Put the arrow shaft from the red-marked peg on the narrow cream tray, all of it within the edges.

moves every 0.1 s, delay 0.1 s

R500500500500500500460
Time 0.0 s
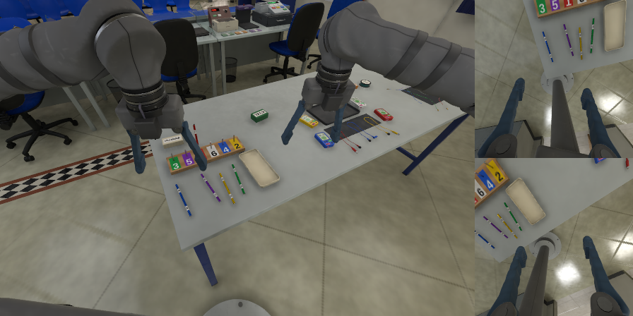C547 R550593351500600500600500505124e615544302 L463587322500600500600500506124e382538310

R492500504502497501460
R480501509506494503460
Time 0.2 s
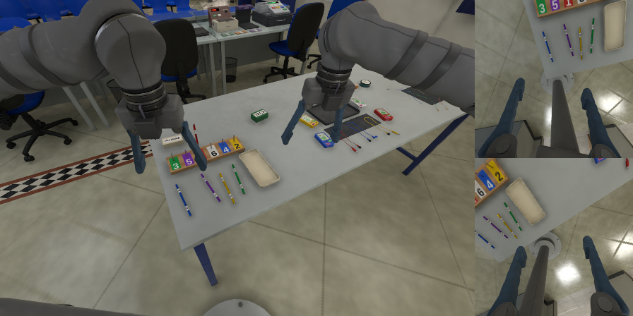C547 R550593352500600500600500506124e615544302 L463587322500600500600500506124e382538310

R464502516511489506500
R451504522514486508460
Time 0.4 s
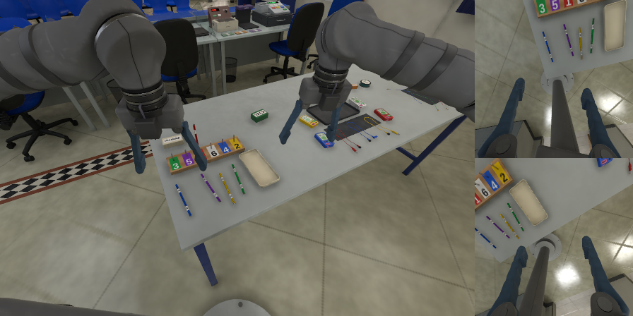C547 R545593354498600505599502511098e614546303 L463587322500600500600500506124e382538310

R440505527516483509460e475534518
R432508531518482510464
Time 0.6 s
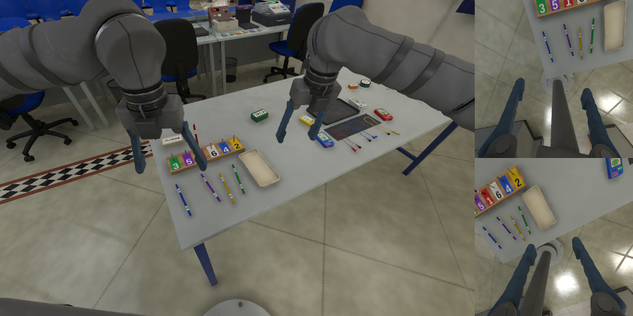C547 R537594358492599512598505519065e610550306 L463587322500600500600500506124e382538310

R427511533519481510500
R426513534519481510500
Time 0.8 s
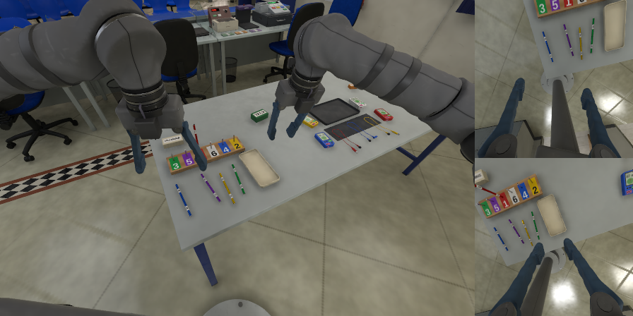C547 R529595361487598518596507527045e607553307 L463587322500600500600500506124e382538310

R425516534519481510500
R426519534519481511500e458553509
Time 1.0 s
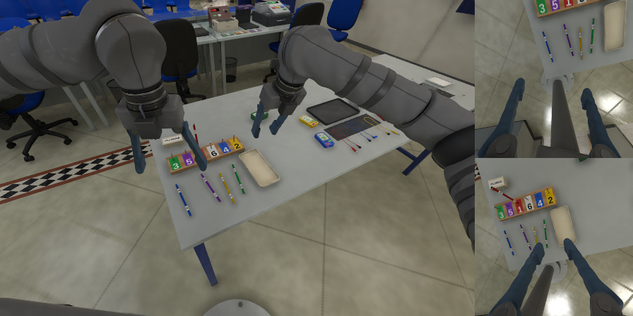C547 R514598368478594527591509540045e598563312 L463587322500600500600500506124e382538310

R427523533519481511500e458557505
R428526533520480511500
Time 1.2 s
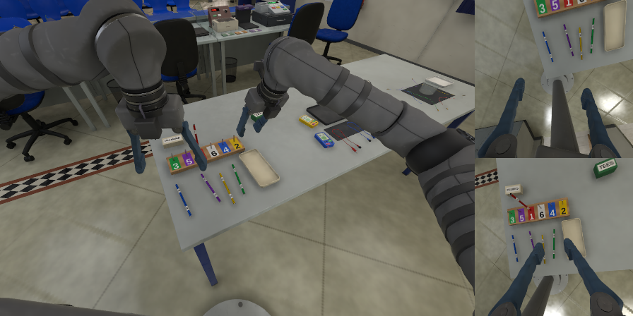C547 R503601373470589533586510551045e591571313 L463587322500600500600500506124e382538310

R431531532520480511500
R436534531521480511500
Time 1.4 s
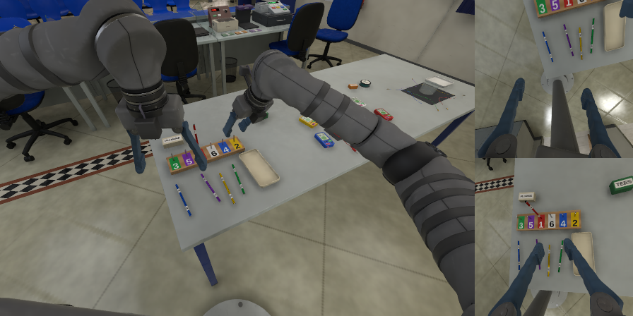C547 R492605378461584538579509561045e584579313 L463587322500600500600500506124e382538310

R444537528520481511500
R454537525519483510500
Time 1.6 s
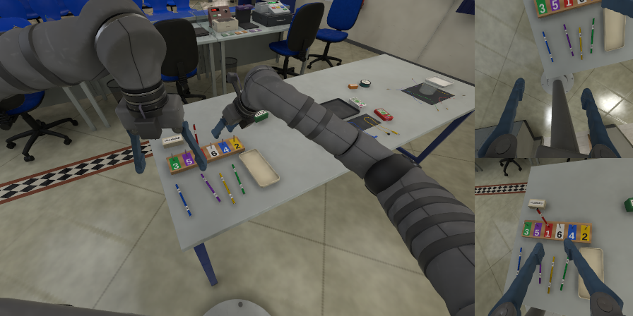C547 R482611383452578541572507570045e579587312 L463587322500600500600500506124e382538310

R465535520517485509500
R475531515514488508500
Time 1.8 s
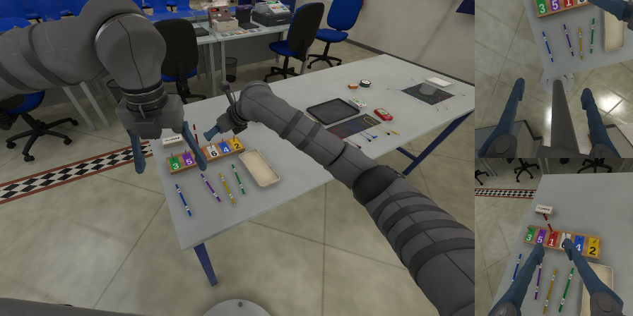C547 R476617386445571543565504576045e576593310 L463587322500600500600500506124e382538310

R484523510510491506500
hold
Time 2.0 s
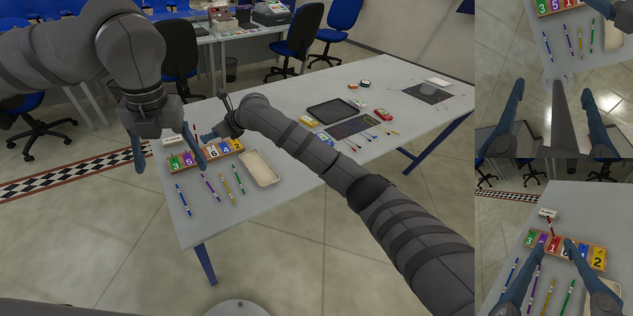C547 R472621388440567544560502580045e574597308 L463587322500600500600500506124e382538310

R497507503504498502500
hold
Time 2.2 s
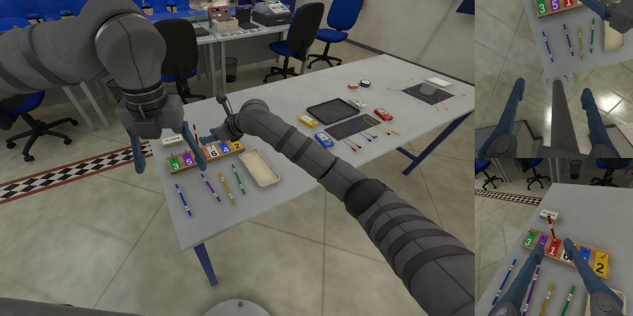C547 R472622389438565544559500581045e574599307 L463587322500600500600500506124e382538310

hold
R500500500
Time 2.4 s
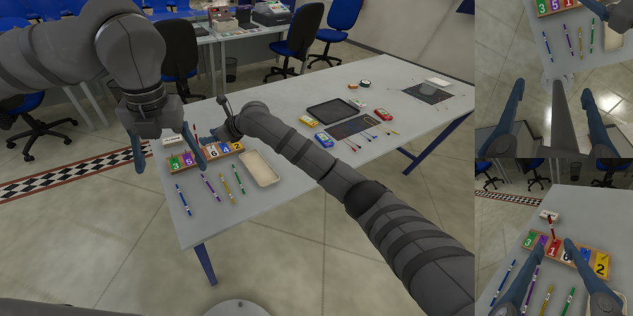C547 R472623389438564545559500581045e574599307 L463587322500600500600500506124e382538310

hold
R495504503
R488511508
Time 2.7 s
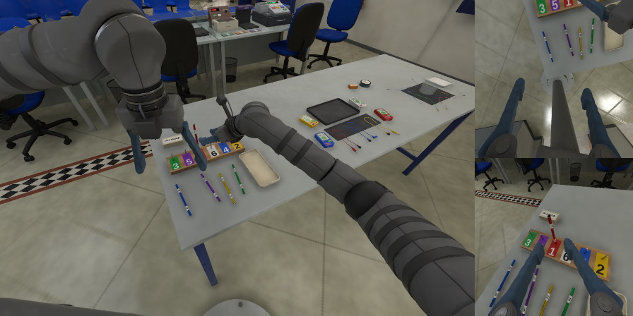C547 R472622389438564545559500581045e574599307 L463587322500600500600500506124e382538310

R480519513
R475524517499500500500
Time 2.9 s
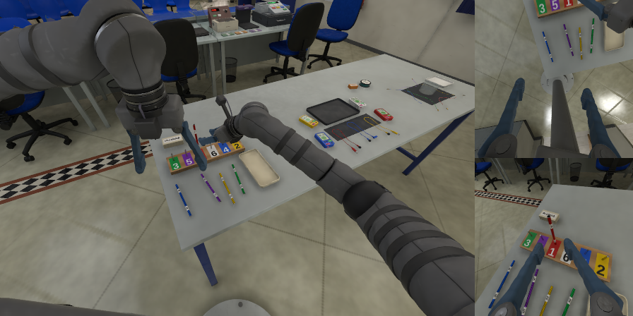C547 R470624390438564545559500581045e571599307 L463587322500600500600500506124e382538310

R475525517
R477523516
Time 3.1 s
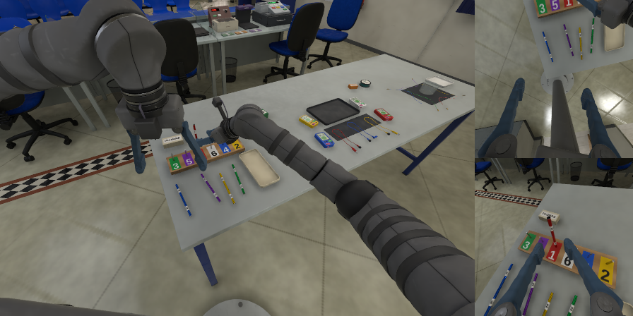C547 R466628393438564545558500581045e566599308 L463587322500600500600500506124e382538310

R481519513
R486514510501500499460
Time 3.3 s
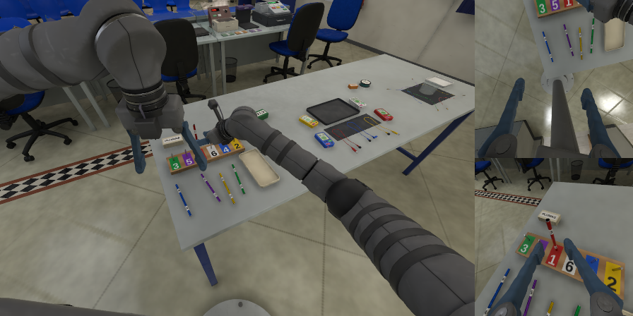C547 R462632395438564544558501581045e561599308 L463587322500600500600500506124e382538310

R490510507501500499460
R494506505501500500460
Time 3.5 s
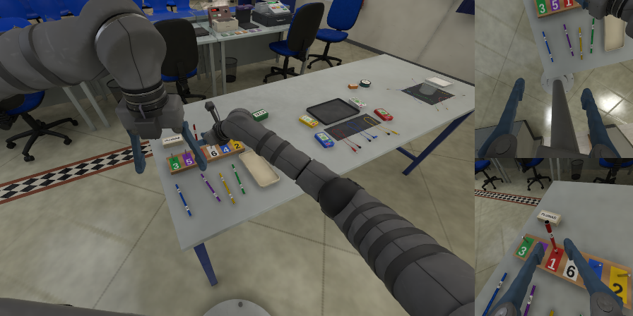C547 R460634397438565544558500581045e558598308 L463587322500600500600500506124e382538310

R496504503500500500460
R499502502500500500479
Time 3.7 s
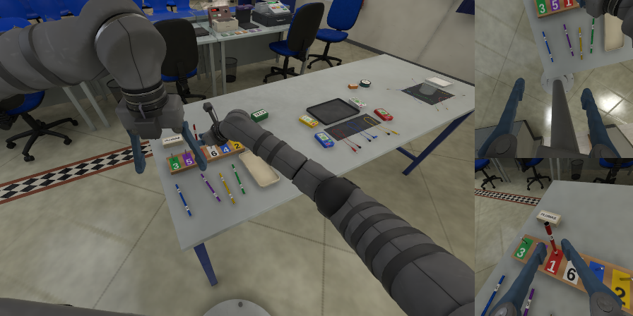C547 R459635398438564545558500581009e557598308 L463587322500600500600500506124e382538310

hold
hold
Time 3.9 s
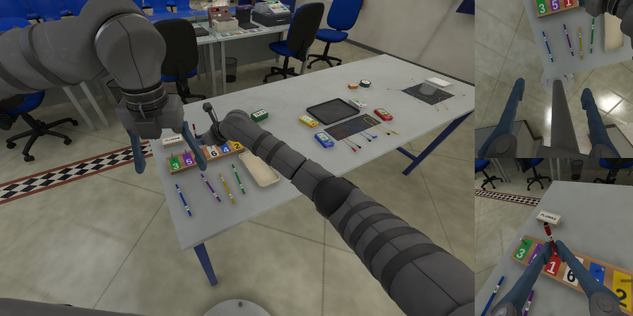C547 R459635398438564544558500581007e557598308 L463587322500600500600500506124e382538310

hold
hold
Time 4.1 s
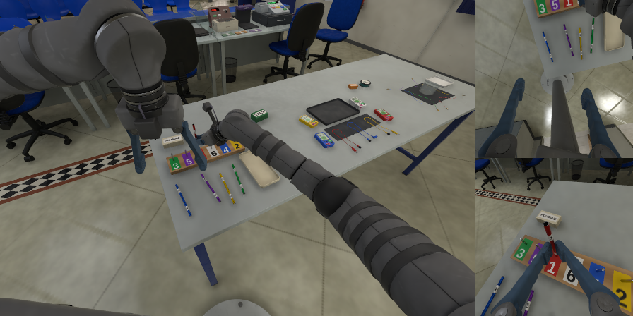C547 R459635398438564544558500581007e557598308 L463587322500600500600500506124e382538310

hold
R500493500
R500484500
R500473500
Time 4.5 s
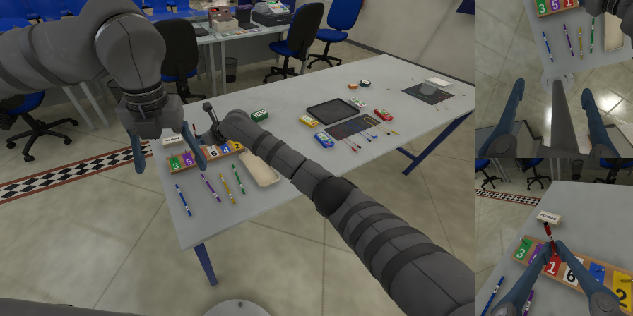C547 R459634398438565544558500581007e557598309 L463587322500600500600500506124e382538310

R500466500
R500465500
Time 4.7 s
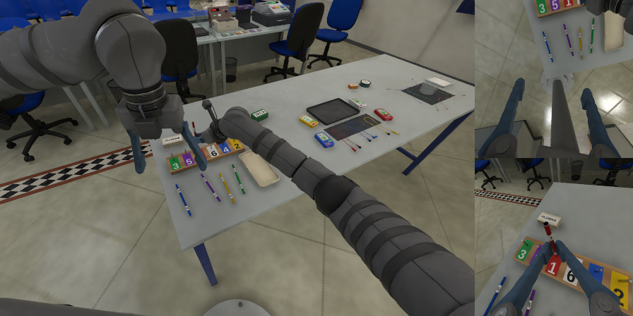C547 R459630398438564545558500581007e558596310 L463587322500600500600500506124e382538310

R500468500
R500478500
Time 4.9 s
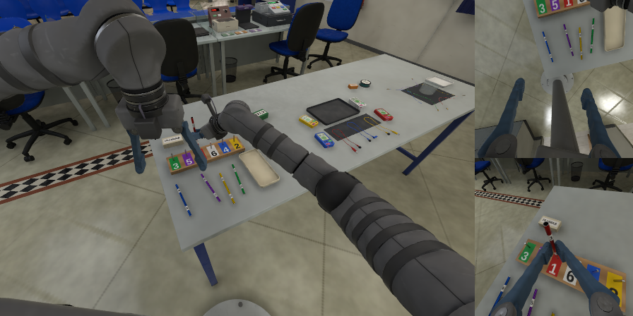C547 R459624398438564545558500581007e558594311 L463587322500600500600500506124e382538310

hold
hold
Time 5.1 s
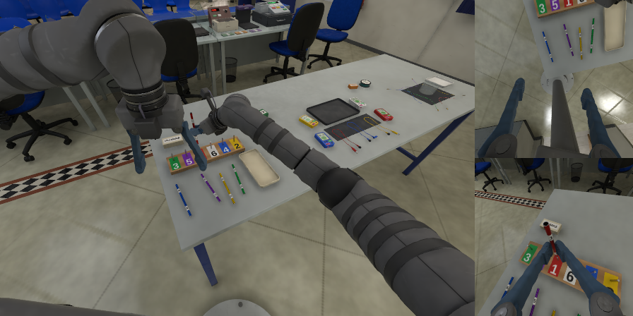C547 R459621398438565545558500581007e558592311 L463587322500600500600500506124e382538310

hold
hold
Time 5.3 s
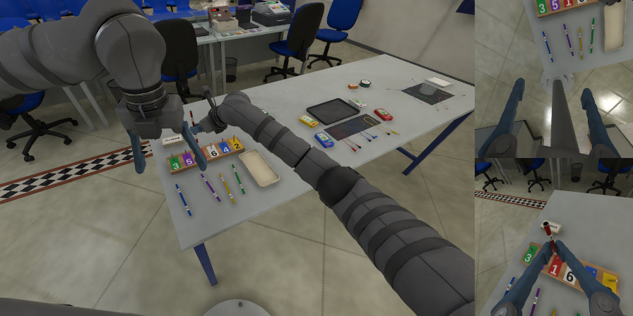C547 R459620398438565544558500581007e558592311 L463587322500600500600500506124e382538310

hold
R503500499503495497500
R507499497506490493500
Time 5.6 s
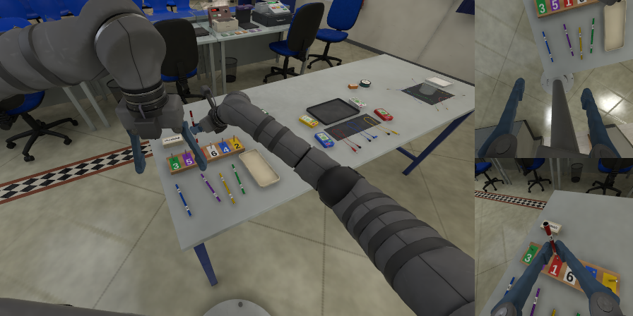C547 R459620398438565544558500581007e558592312 L463587322500600500600500506124e382538310

R513499496510483488500
R517499495513478485500
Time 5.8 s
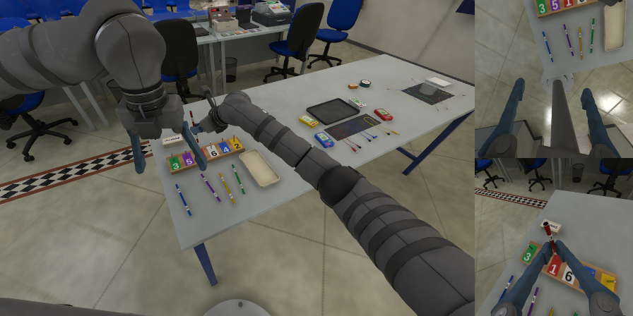C547 R460620397438565543553495584007e560591312 L463587322500600500600500506124e382538310

R521499494515473481500
R525500492517470479500
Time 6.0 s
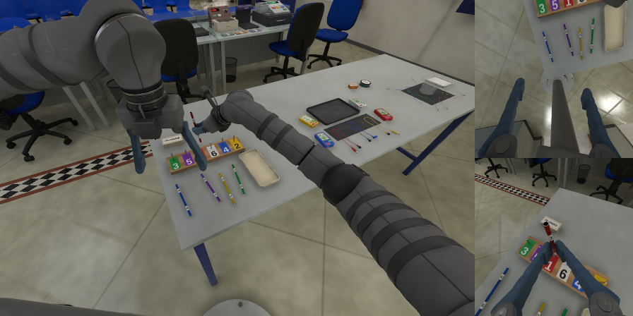C547 R462620397439568541542484589007e562590313 L463587322500600500600500506124e382538310

R528500491519468478500
R530502491520467477500
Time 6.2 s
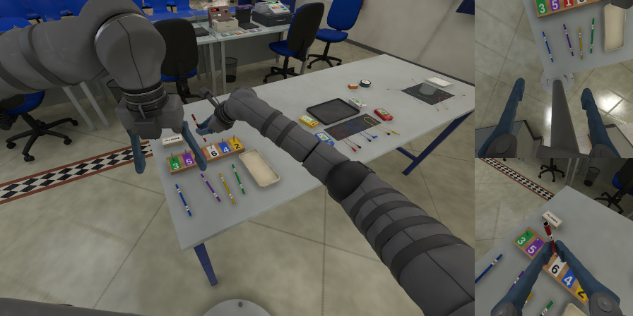C547 R466620395440571538524472593007e565588313 L463587322500600500600500506124e382538310

R532504491520466476500
R533504491519466476500
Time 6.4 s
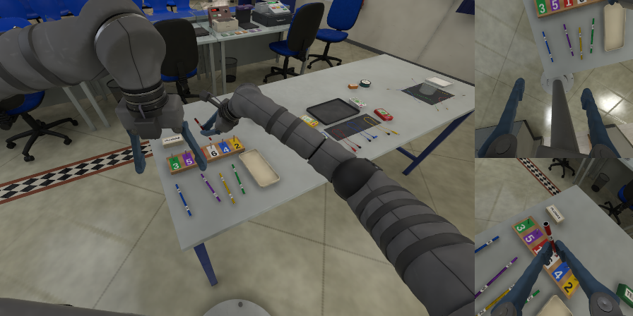C547 R471620394443574535504459591007e568587314 L463587322500600500600500506124e382538310

R535504490519466476500
R537506490519466476500
